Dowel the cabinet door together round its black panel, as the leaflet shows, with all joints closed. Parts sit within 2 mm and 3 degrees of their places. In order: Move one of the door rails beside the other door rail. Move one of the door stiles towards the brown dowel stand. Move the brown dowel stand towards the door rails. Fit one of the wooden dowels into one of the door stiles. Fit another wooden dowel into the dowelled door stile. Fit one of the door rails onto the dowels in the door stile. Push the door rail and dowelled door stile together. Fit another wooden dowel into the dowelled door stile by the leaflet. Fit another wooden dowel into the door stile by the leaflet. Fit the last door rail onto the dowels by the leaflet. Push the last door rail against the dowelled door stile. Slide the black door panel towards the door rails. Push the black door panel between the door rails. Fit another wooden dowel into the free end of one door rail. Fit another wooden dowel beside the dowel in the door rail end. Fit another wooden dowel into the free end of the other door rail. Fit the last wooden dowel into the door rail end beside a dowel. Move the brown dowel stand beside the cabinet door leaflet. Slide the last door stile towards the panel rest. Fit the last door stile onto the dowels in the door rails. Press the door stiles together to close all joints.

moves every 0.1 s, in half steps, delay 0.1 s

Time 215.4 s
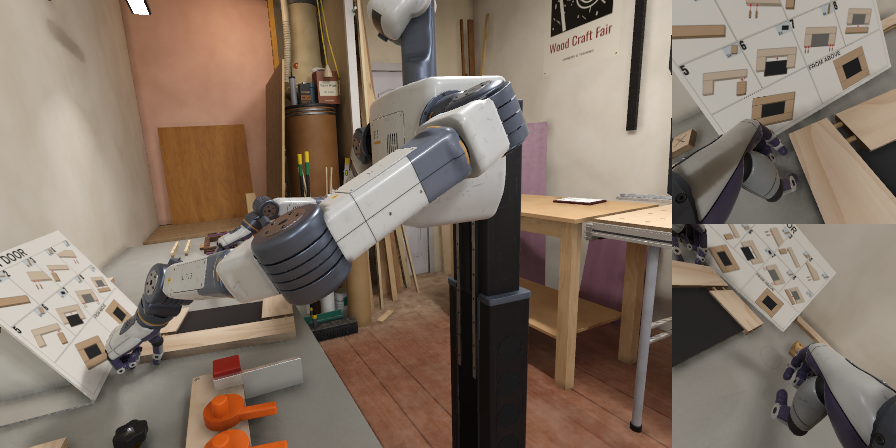C510 R402575510478597508411484457007t518531606i518562608m507544574r490540566l479539560e505537559 L391591408494594533598500519018t515476624i515430625m506457574r490460566l478461560e486525353

R415502521537492516500 L496500508
R415500521537494516500
R417502520536494514500
R415504521536492514500
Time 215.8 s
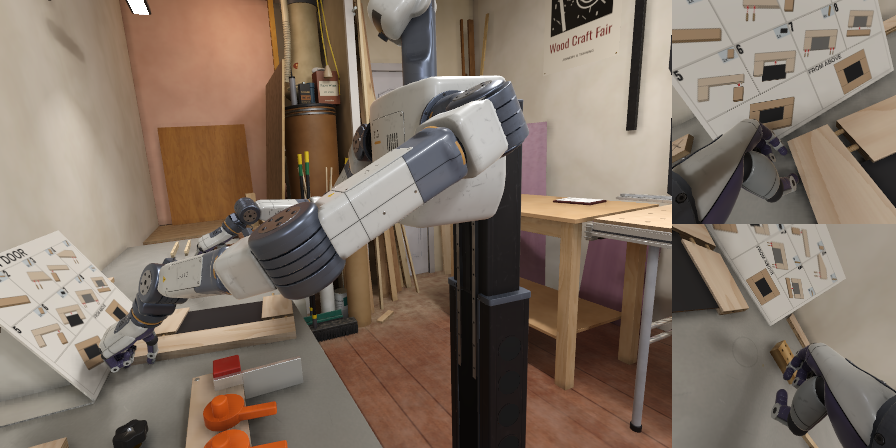C510 R384575515468589531415487449007t518531606i518562608m507544574r490540566l479539560e492539552 L390591409493594533598500520018t515476624i515430625m506457574r490460566l478461560e486525354

R415508521537492516500
R415510521537492516500
R417512520536492514500
R415512521534492515500
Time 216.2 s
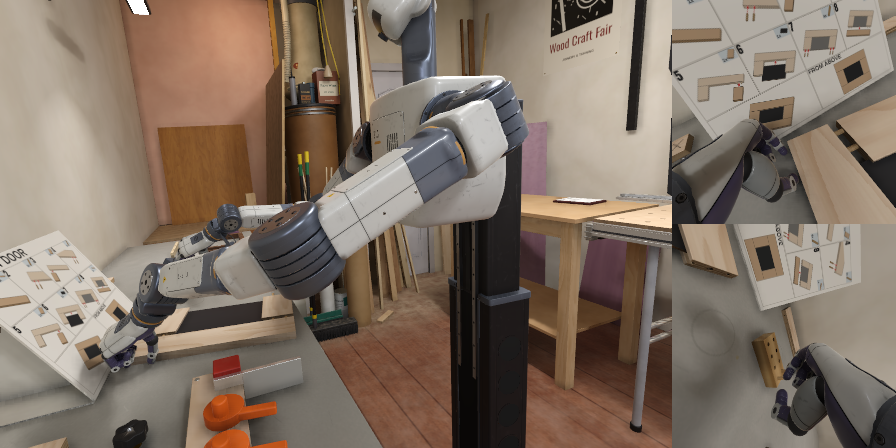C510 R366576521458575551419494442007t518531606i518562608m507544574r490540566l479539560e481540543 L391591409493594533598500520018t515476624i515430625m506457574r490460566l478461560e486525354

R420514520534492515500
R432514517531494513500
R453510512521496510500
R473506506512496507500
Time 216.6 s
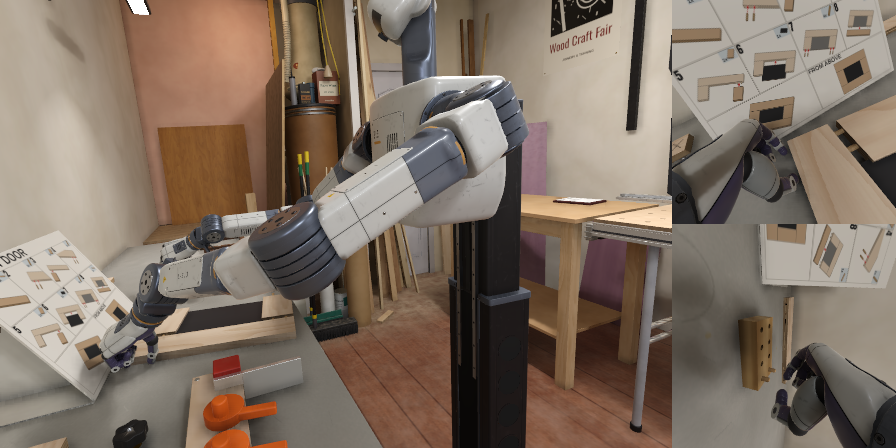C510 R353578525450560562422500438007t518531606i518562608m507544574r490540566l479539560e472540533 L390592409493594533598500520018t515476624i515430625m506457574r490460566l478461560e486525354

hold
R498502501
hold
hold
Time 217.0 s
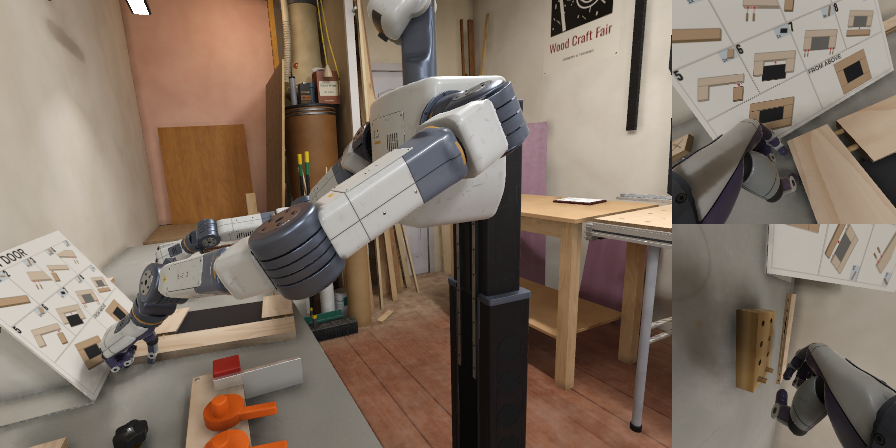C510 R350578526448557564422500437007t518531606i518562608m507544574r490540566l479539560e472540532 L390591409493594533598500520018t515476624i515430625m506457574r490460566l478461560e486525354

hold
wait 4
R500514500500502500500
R502528499
R502534499
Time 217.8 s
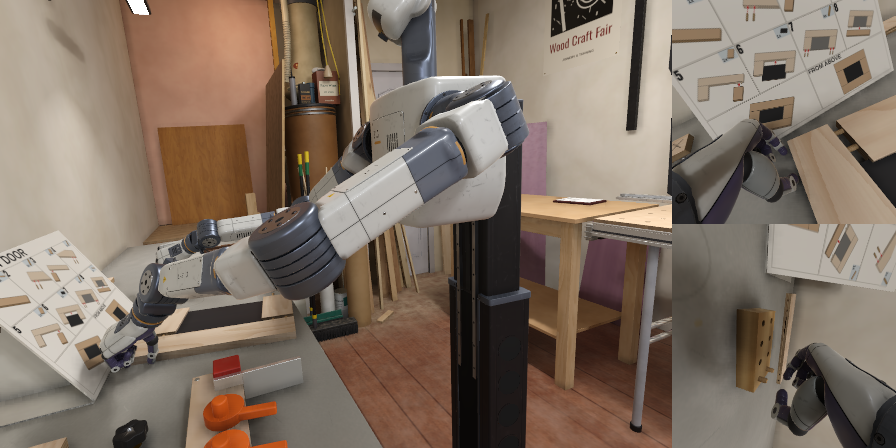C510 R350580526449557564422500437007t518531606i518562608m507544574r490540566l479539560e472541531 L391591409493594533598500520018t515476624i515430625m506457574r490460566l478461560e486525354

R500528500
R500524500
R500518500
R500510500
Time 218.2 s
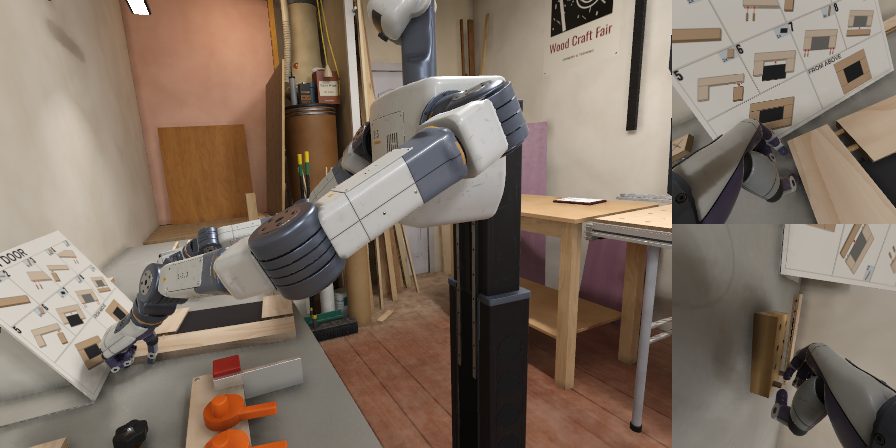C510 R350585526449557564422500438007t518531606i518562608m507544574r490540566l479539560e472543529 L391591409493594533598500520018t515476624i515430625m506457574r490460566l478461560e486525354

hold
hold
Rt499505500i500495500
hold
Rt500504500i501495500
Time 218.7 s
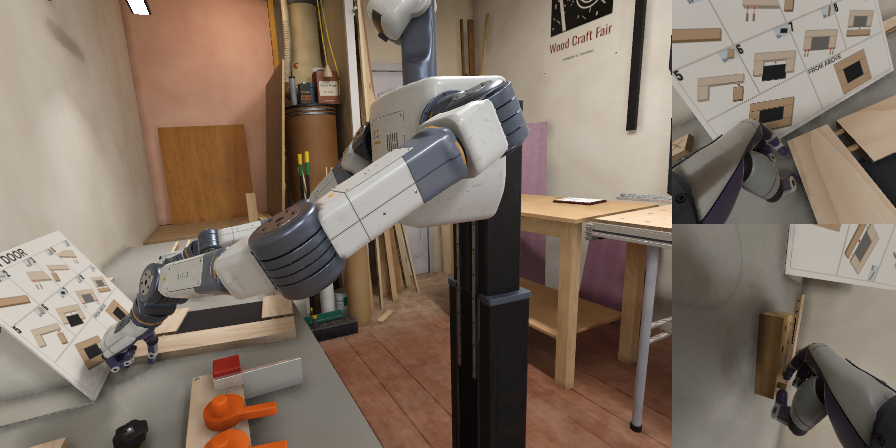C510 R350586526449557564422500438004t517533606i518560608m507544574r490540566l479539560e472543529 L391591409493594533598500520018t515476624i515430625m506457574r490460566l478461560e486525354

Rt500502500i500495500
Ri500495500
Rt500501500i500495500
Rt500498500i500499500
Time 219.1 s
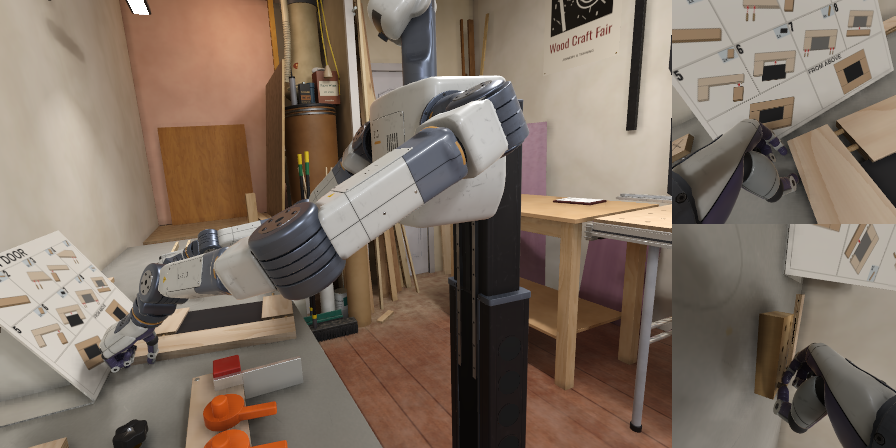C510 R350586526449557564422500437000t517536606i519555608m507544574r490540566l479539560e472543529 L391591409493594533598500520018t515476624i515430625m506457574r490460566l478461560e486525354

Rt501501499i501498498m500500499r500500499l500500499
R500498500t501503498i501497497m500500497r500500497l501500497
R500484500t501504498i501495498
R500466500t500504498m500500497r500500497
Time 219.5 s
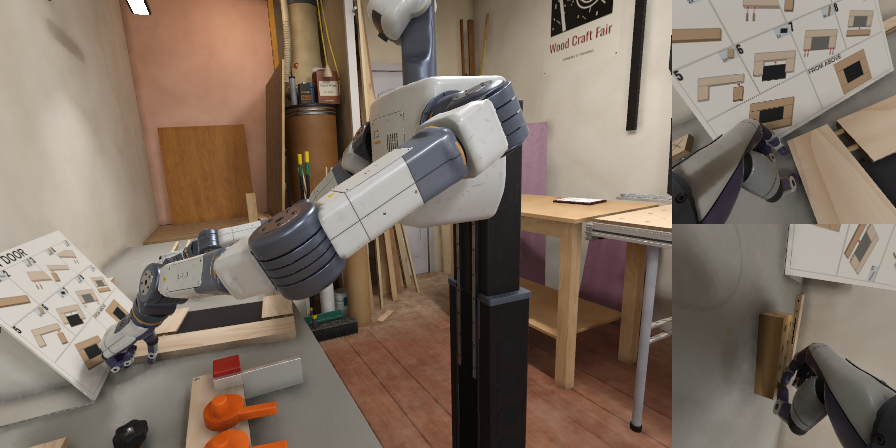C510 R350586526449557564422500438000t518536606i519554608m507544572r490540564l479539558e472543529 L390591409493594533598500520018t515476624i515430625m506457574r490460566l478461560e486525354

R500456500m500500497r500500497l500500497
R502454499499500498500m500500497
R505466489488504493500m500500497r500500497
R511480481478506488500m500500497r500500497l500501498
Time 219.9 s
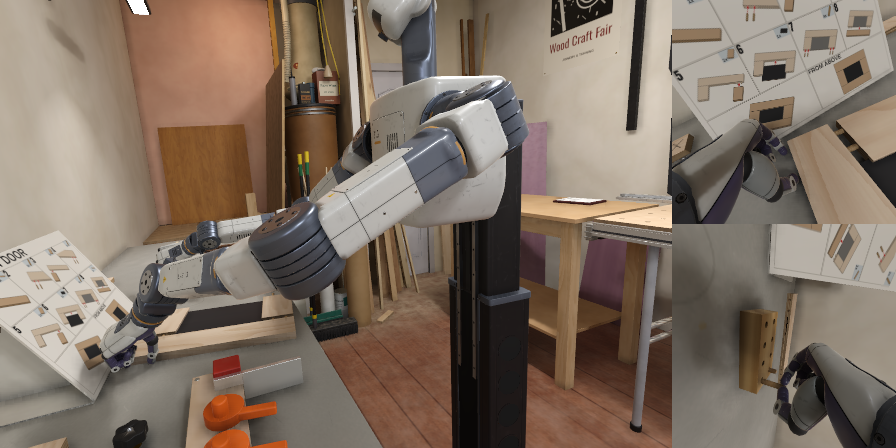C510 R351577525449558563422500438000t518535606i519553609m507544569r491540561l479539555e472540533 L391591409493594533598500520018t515476624i515430625m506457574r490460566l478461560e486525354

R513496472468508485500
R514504471467508484500m500500497r499501498
R515508468464510483500
R516508470464510483500m500501499r500501499l500501499
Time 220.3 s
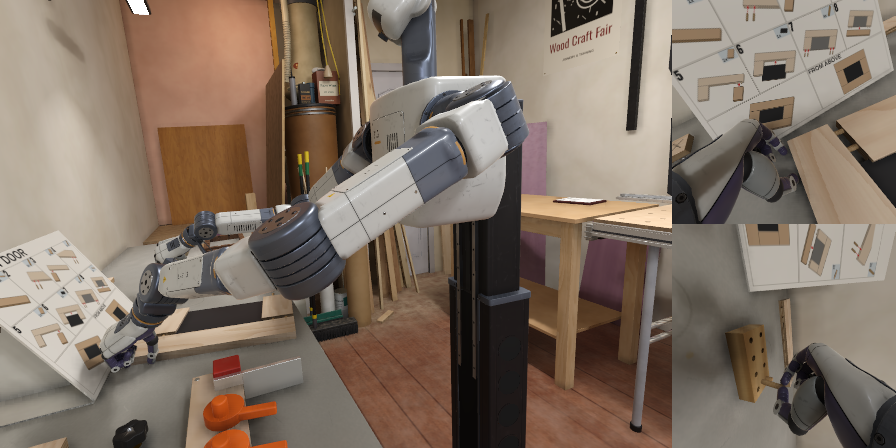C510 R354577518461578550417495444000t518535606i519553609m507544565r490541558l479540553e471539532 L391591409493594533598500520018t515476624i515430625m506457574r490460566l478461560e486525354

R516506470466510485500
R514502471466510485500
R516500470464510483500
R514498471464508483500
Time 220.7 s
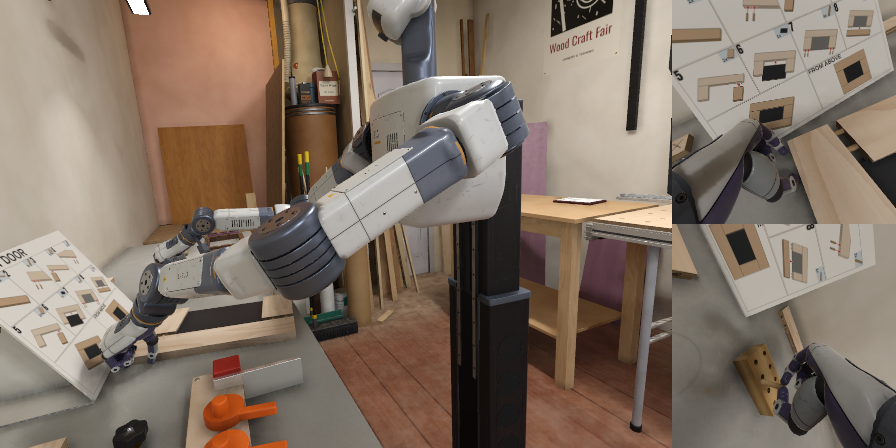C510 R357579512472590533413491451000t518535606i519553609m507545565r490541558l478541552e470539531 L391591409493594533598500520018t515476624i515430625m506457574r490460566l478461560e486525354

R514498471466508485500
R514498471464510483500
R517500472464510483500
R517500472464510483500
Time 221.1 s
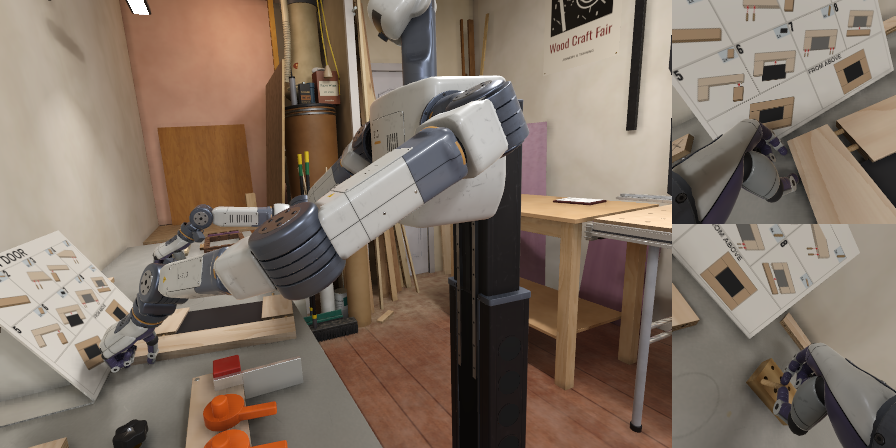C510 R361579505484598511409490459000t518535606i519553609m507545565r490541558l478541552e469540529 L391591409493594533598500520018t515476624i515430625m506457574r490460566l478461560e486525354

R515502473466508482500
R515502473466508482500
R515506473464510483500
R515514473464510483500
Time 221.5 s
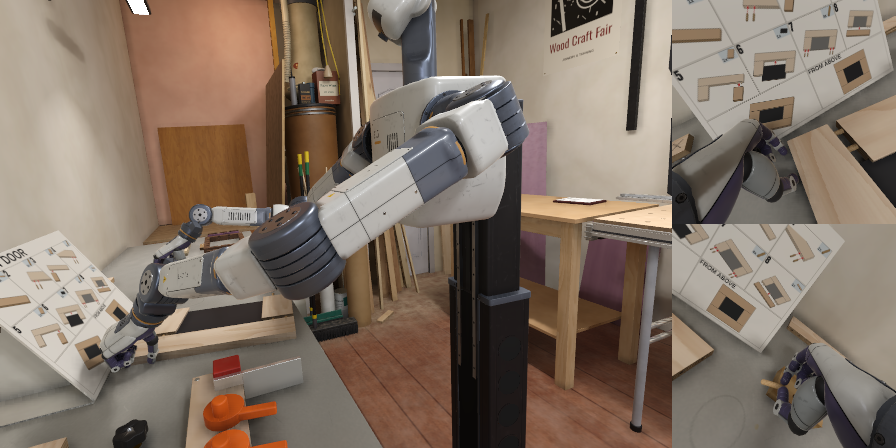C510 R365579499496599487406492467000t517535606i519553609m507545565r490541558l478541552e469541527 L391591409493594533598500520018t515476624i515430625m506457574r490460566l478461560e486525354

R517522472466508485500
R518532469466510485500
R519540471464510483500
R517544472466510485500
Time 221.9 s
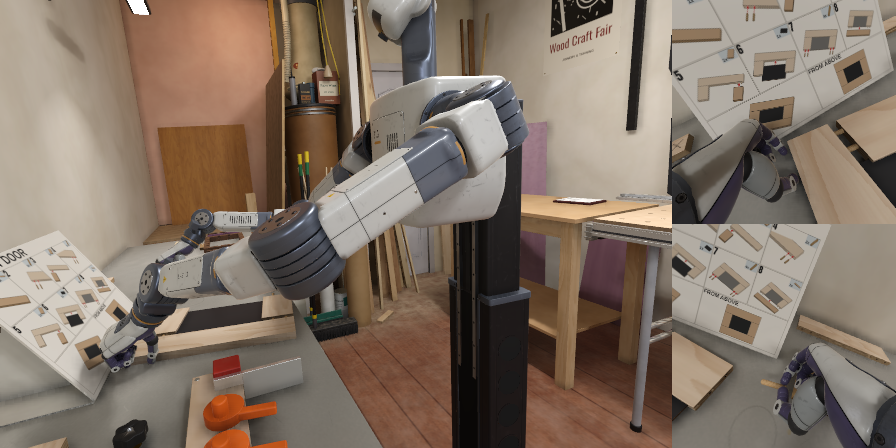C510 R369584492505593463403495475000t517535606i519553609m507545565r490541558l478541552e470545524 L391591409493594533598500520018t515476624i515430625m506457574r490460566l478461560e486525354

R514544474469508487500
R514544474475506488500
R508536480486504493500
R506528484
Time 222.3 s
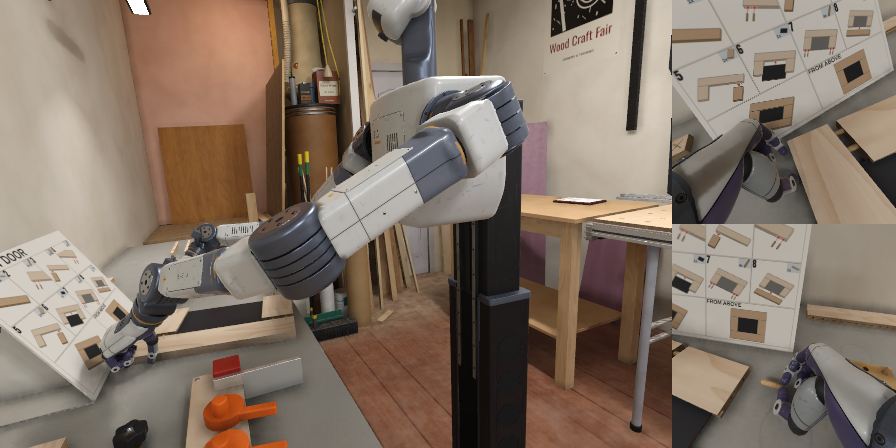C510 R372592485511582444402500481000t517535606i519553609m507545565r490541558l478541552e471548519 L391591409493594533598500520018t515476624i515430625m506457574r490460566l478461560e486525354

R502516492
hold
hold
hold
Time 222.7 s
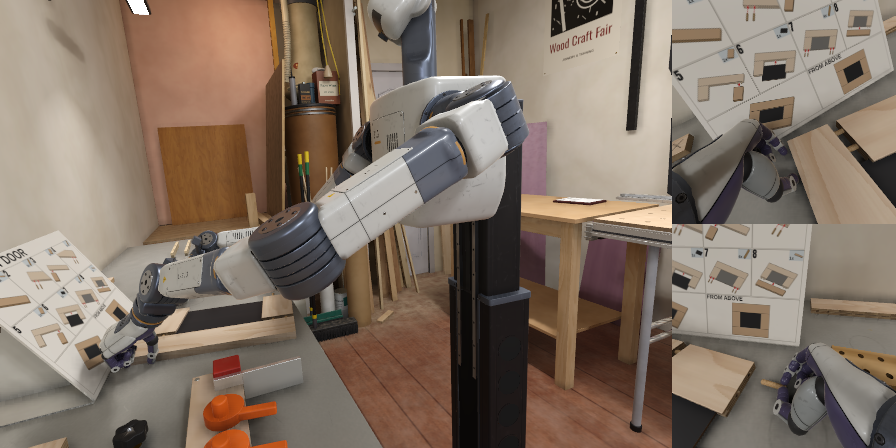C510 R372595484511582444402500481000t517535606i519553609m507545565r490541558l478541552e472549518 L391591409493594533598500520018t515476624i515430625m506457574r490460566l478461560e486525354

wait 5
R501498490 L498502501
R501498480500502500500 L499502503
R502500477 L501502504
R499500481
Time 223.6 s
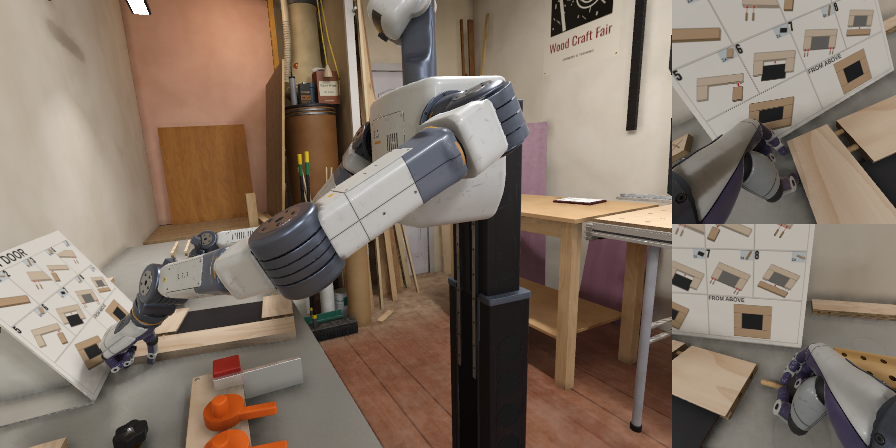C510 R372595481511582444402500482000t517535606i519553609m507545565r490541558l478541552e472549518 L390592409493594533598500520018t515476624i515430625m506457574r490460566l478461560e486526354

R500498486 L499500503
R501498490
R502500492
R502500492
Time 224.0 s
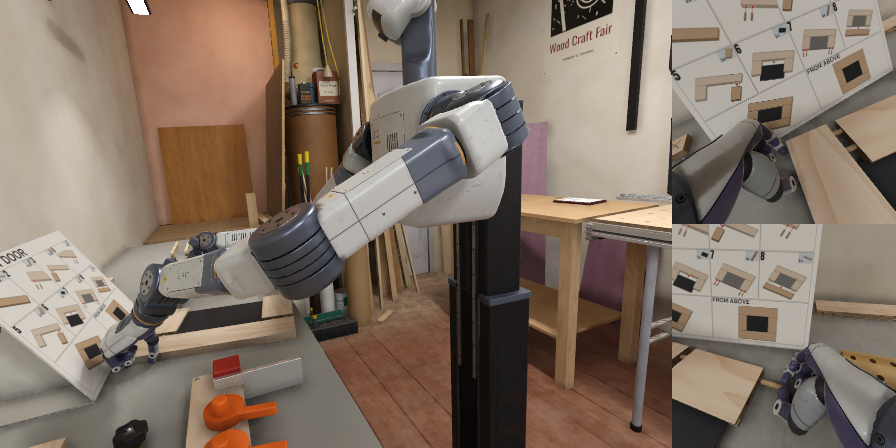C510 R372595479510582444402500482000t517535606i519553609m507545565r490541558l478541552e472550517 L390592410493594533598500520018t515476624i515430625m506457574r490460566l478461560e486526355

R503500491 L499500503
R503500491 L498500504
R502502489 L499500506
R502502489499500498500 L499500506t500501500
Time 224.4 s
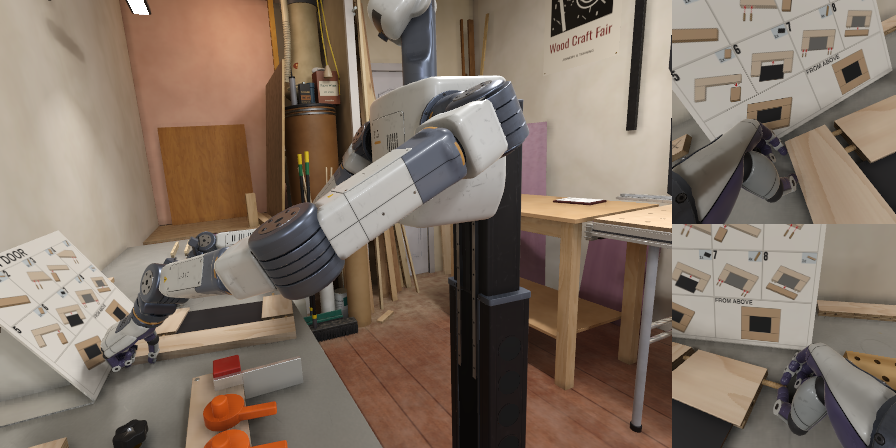C510 R373595477510582444402500482000t517535606i519553609m507545565r490541558l478541552e473550516 L390592410493594533598500520018t514476624i515430625m506457574r490460566l478461560e485526355

R502502489
Rt501503499i500496497r500501500 Lt501501501
R501500497t500501500i500499499 L502500499
R501500502t500499500i500501500r500499500 L501500494t502501501
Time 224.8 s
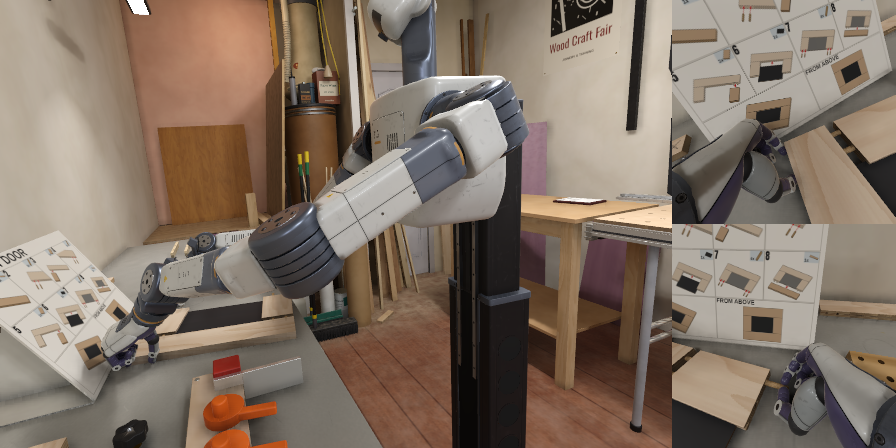C510 R373595476511582444402501482000t517535606i519553608m507545565r490542558l478541552e472550516 L390592411493594533598500520018t514477624i515430625m506457574r490460566l478461560e485526355

R499500506t500496501i500503500r500499500 L502502492
Rt500494501i500505500
R498500504i499509500m500499504r500500503l500499503
Rt501500500i499506500m500499507r500499504
